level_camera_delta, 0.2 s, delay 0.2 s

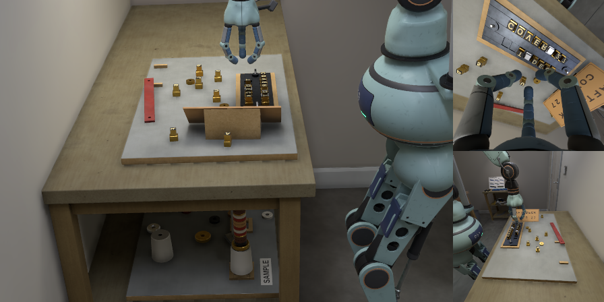R 15 592 1543, -1 100 0, -1 0 -100, 28, tips 0 -22 147, 19 11 147, -19 11 147. Base. Camera 722, -2 49 87, 100 4 0

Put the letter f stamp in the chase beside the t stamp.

R433500412499497500500t500500500i500500500m500500500
